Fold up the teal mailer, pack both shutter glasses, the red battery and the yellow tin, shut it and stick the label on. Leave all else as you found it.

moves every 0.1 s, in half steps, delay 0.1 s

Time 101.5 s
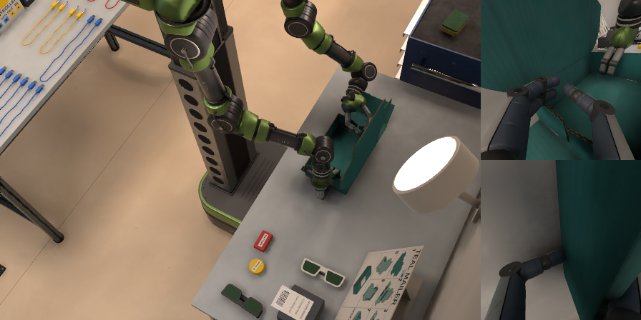C560 R527961479527595514549473583006t500499626i512523630m488522630e445869503 L559941526519511402404525484005t500511645i512490646m488488647e508867596

hold
R499528504509496492500
R499526504514494488500t500502502i500499500
R498526506520494485500
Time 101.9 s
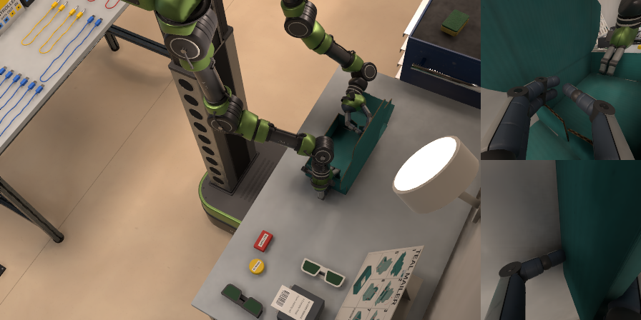C560 R528961479529594517548471583007t500498627i512524630m488522630e444869503 L559941526519511402404525484005t500511645i512490646m488488647e508867596

R498526506520494485500t500502501
R496526505517494485500
R496528505
R495528503510496490500m500499500
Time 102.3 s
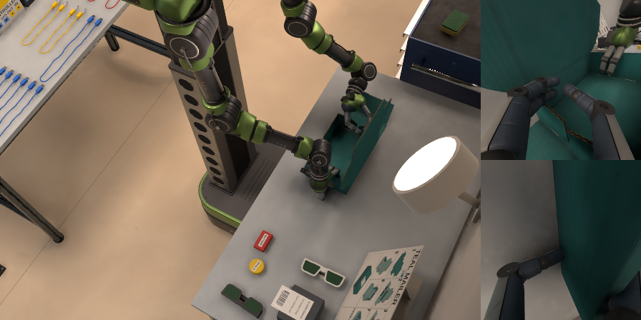C560 R528961479532592521546465582011t500496628i512526630m488522630e443869503 L559941526519511403404525484005t500511645i512490646m488488647e508867597

hold
hold
R496520505507496495500m500501500
R496512505504496495500t500504501
R496502505500496497500i500496500
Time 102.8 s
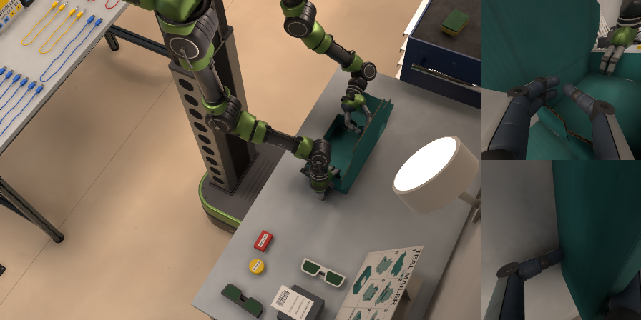C560 R528961479532593521546466582011t500496628i512526630m488522630e443869503 L559941526519511403404525484005t500511645i512490646m488488647e508868597

R498496506498496499500
R499496507491498505500t500503500
R502498507486500512500i500499500
R502498507487502510500
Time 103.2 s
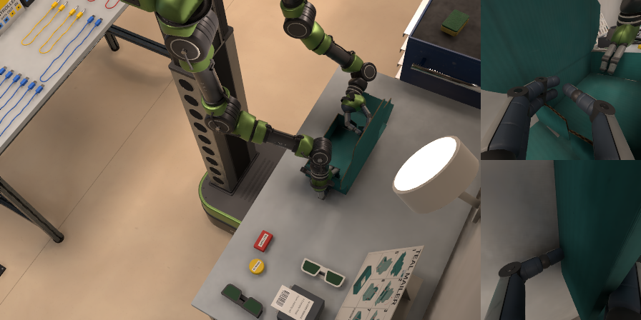C560 R527960479529594517546471584009t500496630i512523630m488523630e443869503 L559941525519512403404525484005t500511645i512490646m488489647e507868597

hold
hold
hold
Rt500505497m500499500
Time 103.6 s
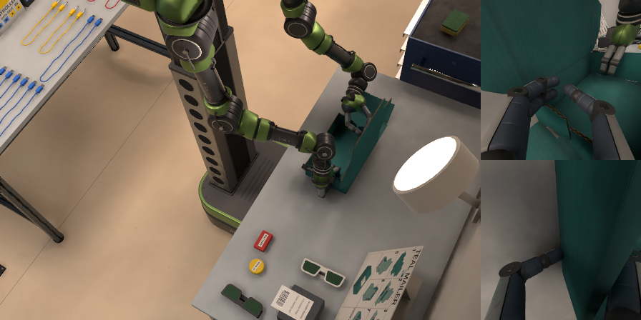C560 R528960479525596513548476584010t500496630i512523630m488523630e444869503 L559941526519511403404525484005t500511645i512490646m488488647e508868597

Rt500508494i500497499m500496499
Rt500510493i500495499m500495499
R502500501498502499500 L496506502
Ri500496499m500496499
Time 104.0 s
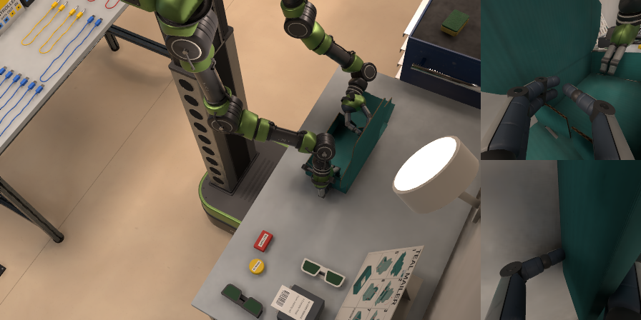C560 R527960480525596513548476584006t500499629i512522630m488521630e444869503 L559941526519511403404525484005t500511645i512490646m488488647e508868597

R500500503t500509494i500496499
R499504502501500498500t500509493m500495498
R500510500504500498500t500510493i500495498m500494498
R500516500505500497500i500494498
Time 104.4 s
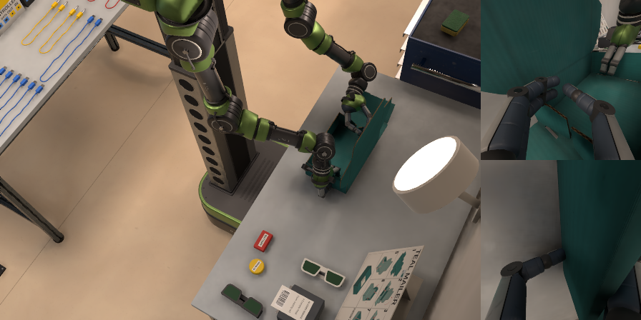C560 R527960479526596512549476584005t500499628i512521630m488521630e444869503 L559941526519511403404525484005t500511645i512490646m488488647e508868597

R500520500505500497500
R498524499505498497500t500510493i500493498m500493498
R498528499505498497500
R498528499505498497500i500492497m500492497
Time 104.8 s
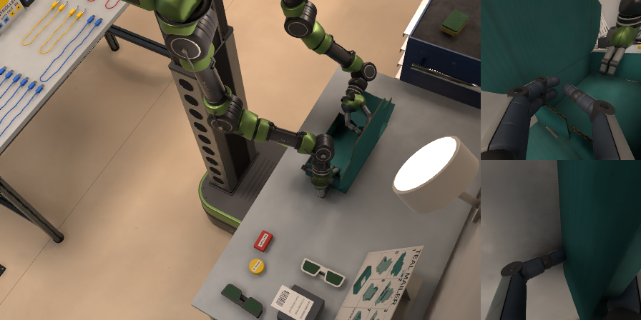C560 R528961479527595514548474584004t500500627i512521629m488521630e445869503 L559941526519511402405525484005t500511645i512490646m488488647e508867596

hold
hold
hold
R499528502t500507497i500494499m500495499
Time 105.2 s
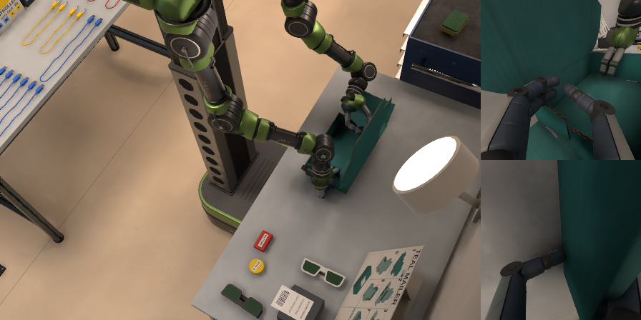C560 R528961479527595514549474584004t500500627i512521629m488521629e445869503 L559941526519511402404525484005t500511645i512490646m488488647e509867596

R499530502t500505498i500496499m500496499
R499532504t500504499i500497500m500498500
R499532504t500503500i500498500m500499500
R501532506t500502501i500499501
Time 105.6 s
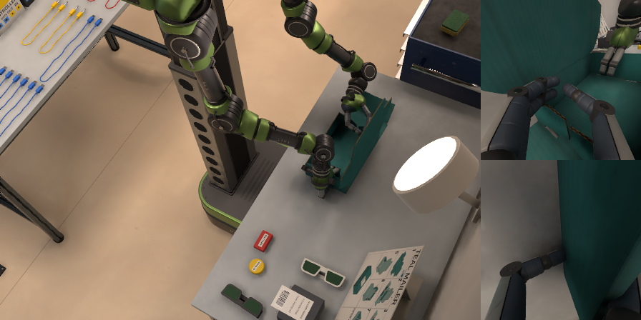C560 R528961480527595514549474583005t500500626i512522629m488521630e445869503 L559941526519511402404525484005t500511645i512490646m488488647e509867596

Rm500500501
Rt500501502i500499501
R501532506
hold
Rt500501502
Ri500499500
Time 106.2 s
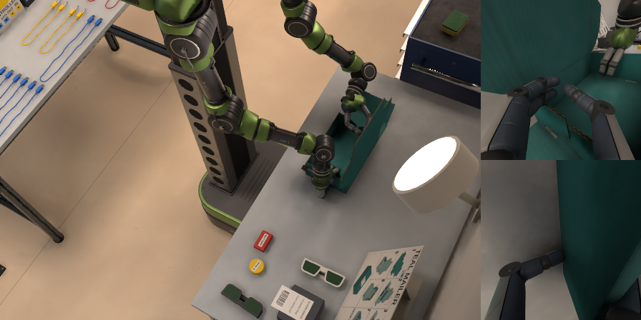C560 R528962480527595515548473583007t500498627i512524631m488522631e445869503 L558941526519511402404525484005t500511645i512490646m488488647e509867596

hold
Rm500501500
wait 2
R501532506
R499534507
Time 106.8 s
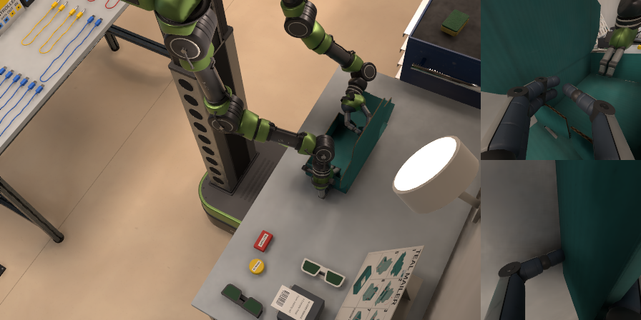C560 R528962480527595515548473583008t500498627i512524631m488523631e445869503 L558941526519511402404525484005t500511645i512490646m488488647e508867596

hold
hold
hold
hold
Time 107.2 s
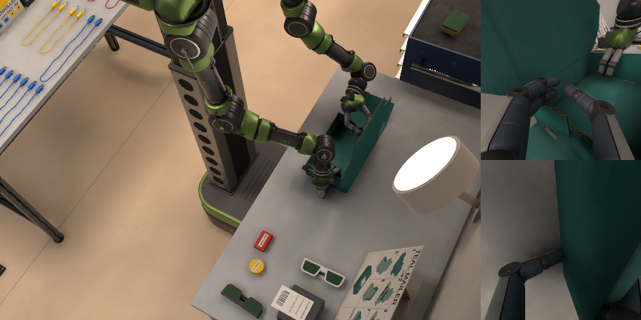C560 R528962480527595515548473583009t500498627i512524631m488523631e446869503 L558941526519511402404525484005t500511645i512490646m488488647e508867596

R498524503
R496516502
R496508499
R496500499502496497500
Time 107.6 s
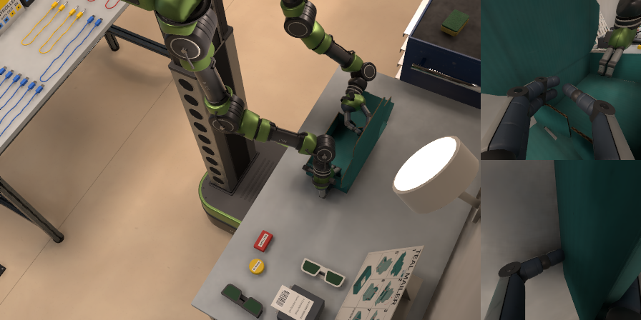C560 R528962480527595515548473583009t500498628i512524631m488523631e445869503 L558941526519511402404525484005t500511645i512490646m488488647e508868597

R497498500497498500500
R497496500493498502500
R499498502493500502500
Rm500499500
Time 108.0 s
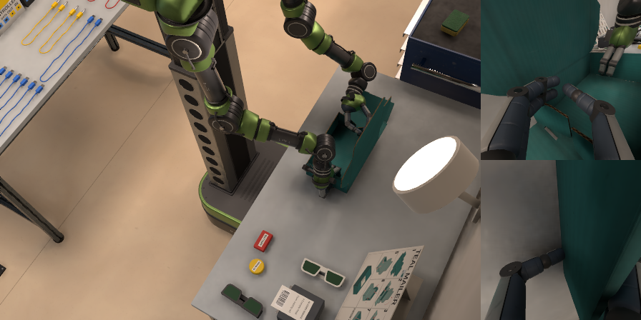C560 R528961480526596513548476584008t500498630i512523631m488523631e445869503 L559941526519511403404525484005t500511645i512490646m488488647e507868597

hold
hold
R500504503498500503500t500503498 L495496503499504502500
R501508506495500509500t500506496i500497499m500497498 L493488505500510503500
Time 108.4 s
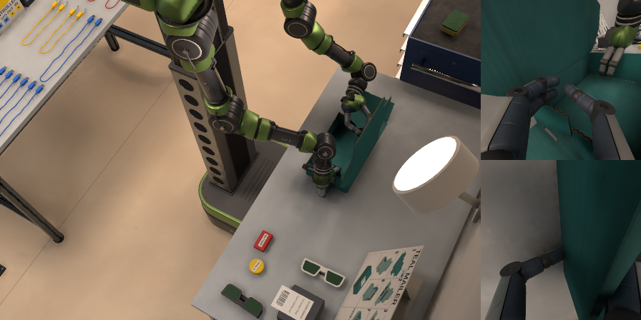C560 R528961480525596512548477584008t500498630i512523631m488523631e445869503 L558941526519511402404525484005t500511645i512490646m488488647e507868597

R501512506489502517500t500508494i500495498m500494497 L491480508500514503500
R501512506487502523500i500494498 L494472511502514501500
R499510504488502518500 L503460522504516488500t500501500i500499501
R499508504493502512500t500506497m500494499 L512448533508518473500
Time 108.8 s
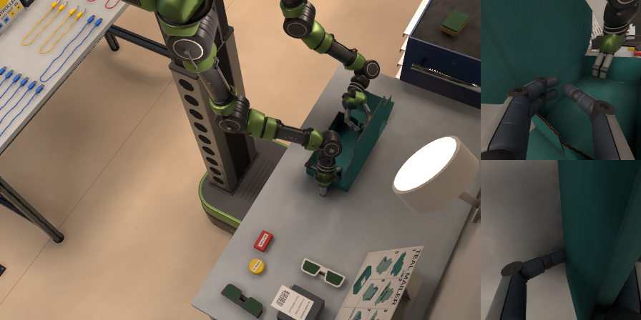C560 R528962480515599506551487585004t500501627i512522630m488522629e451868503 L558937527511513401404525493005t500511645i512490646m488489647e506868597

L517452537512522463500
L515466535512522459500
L515482532512522459500
L513490531512520459500
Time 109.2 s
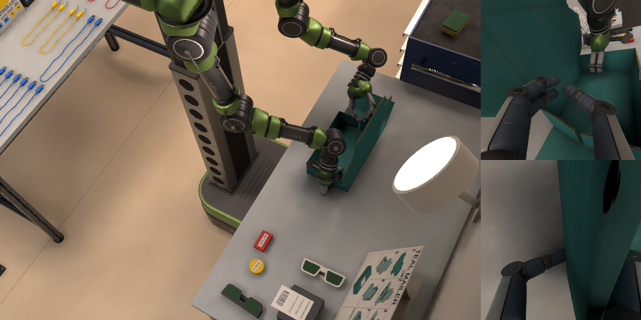C560 R528962480513599505552489585004t500501627i512522630m488522629e453867503 L560931534502518402412546507006t500512645i512489647m488489647e502869599

L512494533512520459500
L511494532512520459500
L511494532512522459500
L511494532512522459500
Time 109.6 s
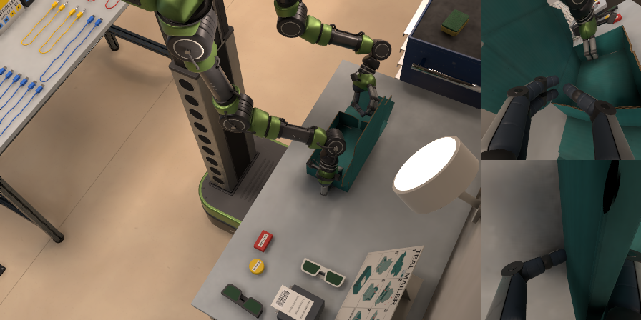C560 R528962480513599505552489585004t500501627i512522630m488522629e453868503 L562930539495525403427565521006t500512645i512489647m488489647e500869599

L511494532514520460500
L509496530514520460500
L509494530512520459500
L509496527513520462500
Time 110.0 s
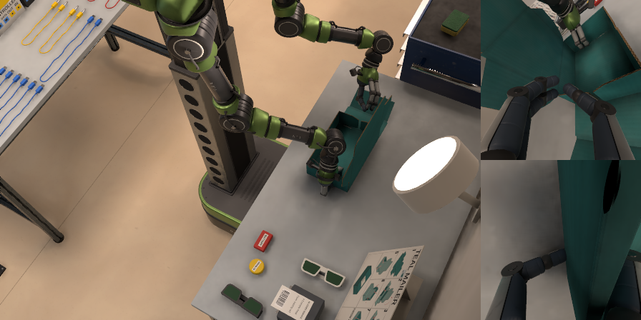C560 R528962480513599505552489585004t500501627i512522630m488522629e453868503 L564929544491534406448578534006t500512645i512489647m488489647e497869600

L507496521508514473500
hold
hold
hold
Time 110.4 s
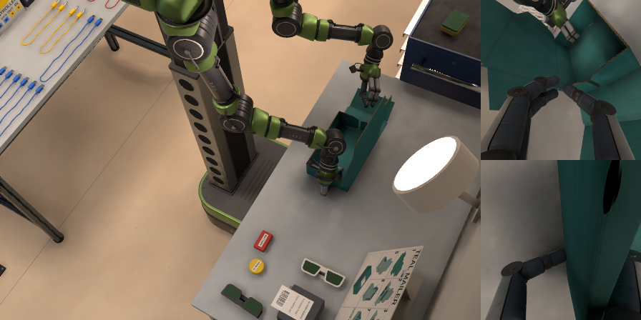C560 R528962480513599505552489585004t500501627i512522630m488522629e453867503 L565929547489539408460582540006t500512645i512489647m488489647e496869600

hold
Lt500503501i500497501m500497501
Lt500518505i500482504m500482505
Lt500539506i500470505m500459505
Lt500553500i500454501m500454502
Lt500545496i500454497m500462498
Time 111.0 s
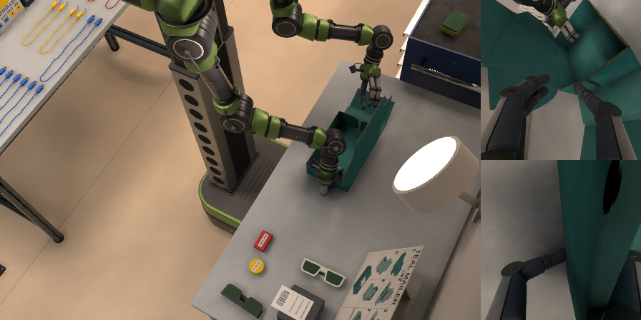C560 R528962480513599505552489585004t500501627i512522630m488522629e453867503 L565929547489539408459582540072t500547652i512461652m488456653e496869600

Lt500528494i500468496m500472495
Li500481495m500482495
hold
hold
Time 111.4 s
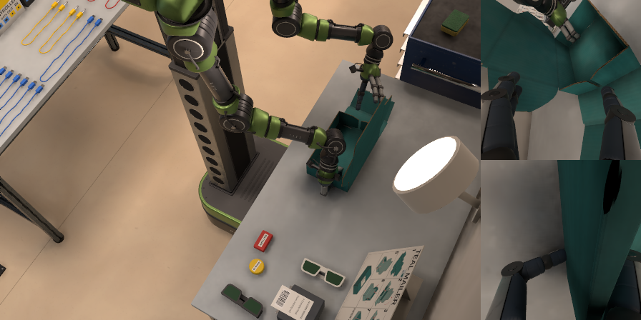C560 R528962480513599505552489585004t500501627i512522630m488522629e453867503 L565929547489539408459582539126t500574646i512427647m488428647e496869600

L505500509504508485500t500492499i500507499m500507499
L512500517508514473500t500488500i500512500m500511500
L518500522512518463500i500511500m500511500
L518500522513520462500t500490499i500511499m500510499
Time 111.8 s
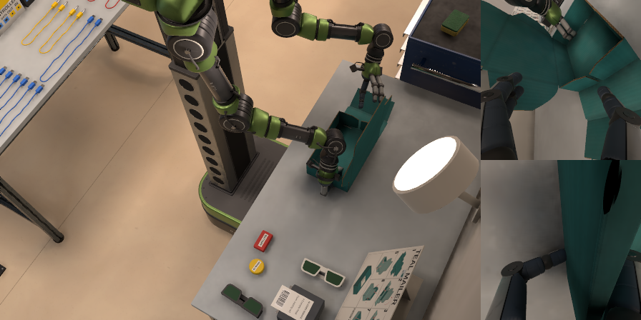C560 R528962480513599505552489585004t500501627i512522630m488522629e453867503 L567929549488543410472585545110t500564646i512437647m488437647e495869600

L518498522513520462500t500490500i500511500m500510500
L518498522513520462500t500489500i500511500m500511500
L518500522511520460500t500489500i500512500m500512500
L520500523511520460500t500489498i500512496m500511497
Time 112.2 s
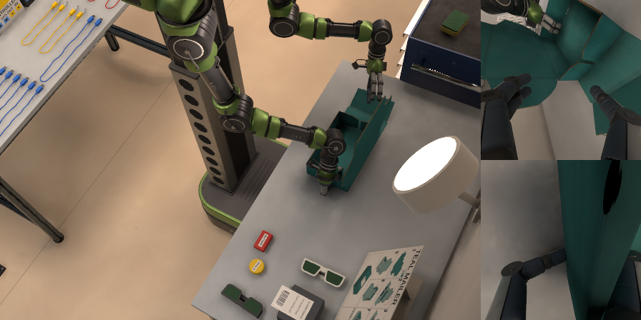C560 R528962480513599505552489585004t500501627i512522630m488522629e453867503 L571929553489552415498585552084t500552646i512450647m488450647e493869600

L518500525511520460500t500489494i500512492m500511493
L517500524513518462500t500488488i500513485m500513486
L517500524513518462500t500487486i500510488m500512487
L518500522513520462500t500496499i500501500m500501500
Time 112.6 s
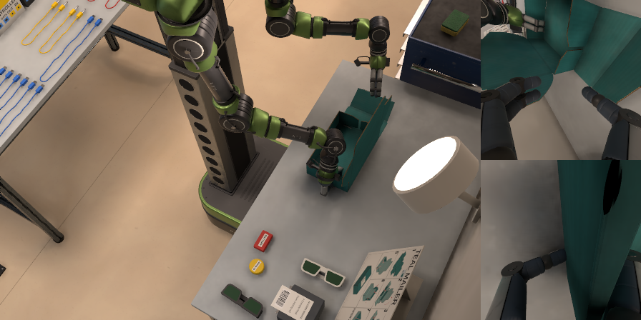C560 R528962480513599505552489585004t500501627i512522630m488522629e453867503 L574929557492560420523579557052t500536635i512468633m488467634e490869601

L518498522511520460500t500490497i500505499m500505499
L517500524511520460500t500499498i500500499m500499499
L517500524511518460500t500492494i500507495m500507495
L517500524511518460500t500487493i500510495m500510495
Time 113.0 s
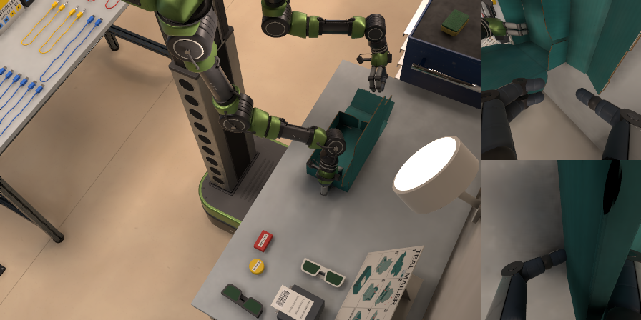C560 R528962480513599505552489585004t500501627i512522630m488522629e453867503 L578930561497566425547567557043t500530632i512470632m488469633e486869601

Ri500494498 L517500524511520460500t500502497i500499498m500500497
L518500525514518463500t500505500i500497500m500498499
L519508528523510475500t500509501i500494501m500495500
L519512531533500488500
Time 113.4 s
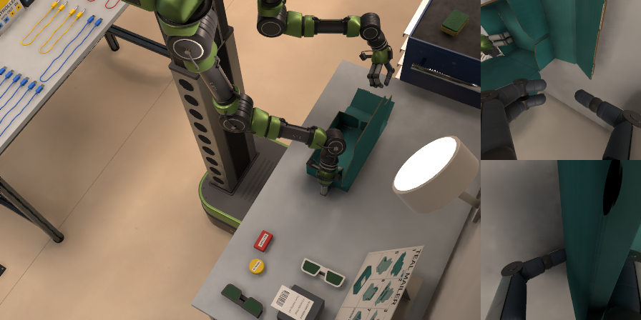C560 R528962480513599505552489585004t500501627i512522629m488522629e453867503 L581930566504572431565551556042t500530630i512471631m488471631e482869601

L522516533540492498500
L524518534543488501500m500499500
L524520534544488502500
L524520534544488502500
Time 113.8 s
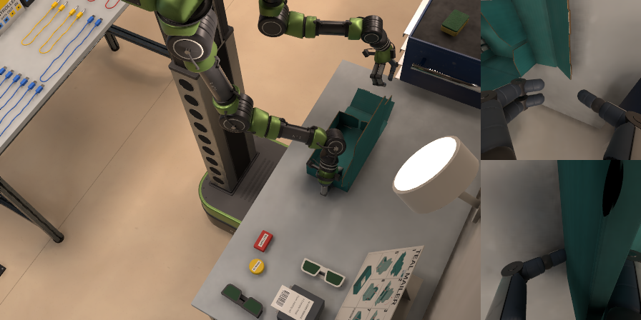C560 R528962480513599505552489585004t500501627i512522629m488522629e453867503 L585934572508586450563535570045t500532630i512470631m488470631e485869602

L525518536544488502500
L523520536544488502500
L523518536544488502500
L522520533542488502500
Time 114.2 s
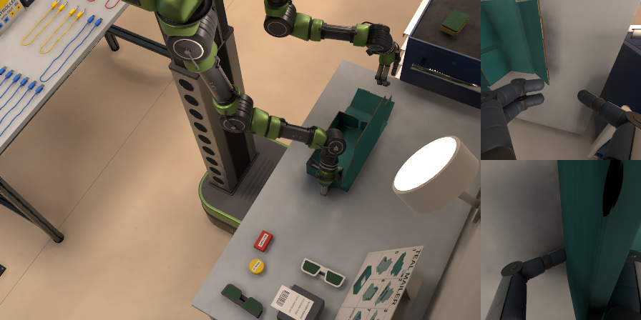C560 R528962480513599505552489585004t500501627i512522629m488522629e453867503 L589938578509596474557516581045t500532630i512470631m488470631e492869600

L515526522532492502500
L507532511
L500538503510498500500
L497540500506498499500
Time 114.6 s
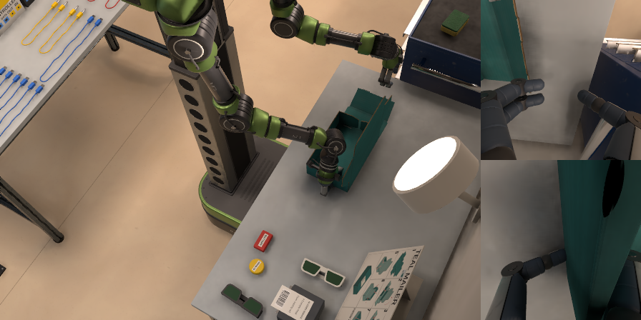C560 R528962480513599505552489585004t500501627i512522629m488522629e453868503 L591943581509599488554505584045t500532630i512470631m488470631e497869599

L498540499506498499500
L498540499
L498540499504498501500
L498540499504498501500
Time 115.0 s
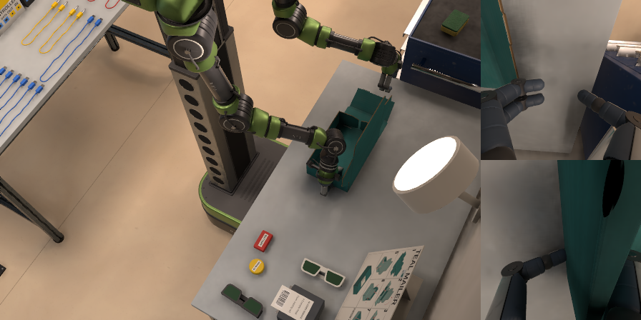C560 R528962480513599505552489585004t500501627i512522629m488522629e453867503 L591950581509599491553503585045t500532630i512470631m488470631e499869598

L498540499506498499500
L497538498
L497526500503500500500
hold
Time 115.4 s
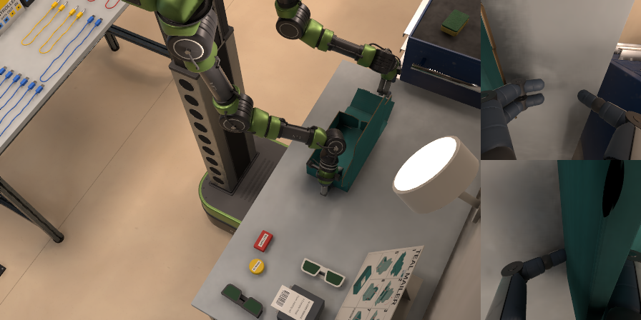C560 R528962480513599505552489585004t500501627i512522629m488522629e453868503 L591956581509599494552500585045t500532630i512470631m488470631e502868597

hold
hold
L493498492491500505500
L488496483481502511500
L483492473476502514500
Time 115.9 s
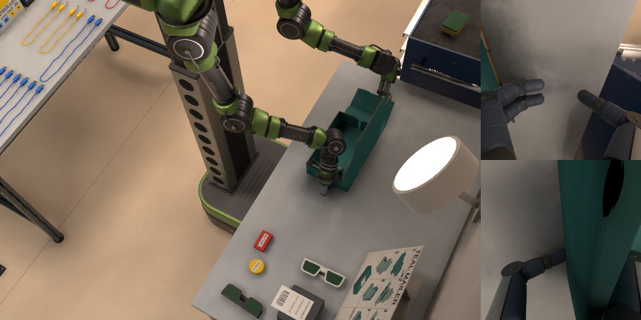C560 R528962480513599505552489585004t500501627i512522629m488522629e453868503 L591957581508599493553501585045t500532630i512470631m488470631e502868597

L479490465478504515500
L474490459480502512500
L469490452484502510500m500497501
L467486445485502509500
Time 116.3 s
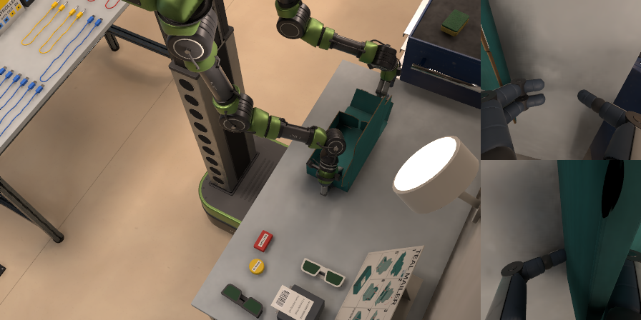C560 R528962480513599505552489585004t500501627i512522629m488522629e453867503 L587955575499598479553519583045t500532630i512470631m488471630e501869597

L464484443488502508500
L463478440489502507500
L464470443489502507500
L467464443488502506500
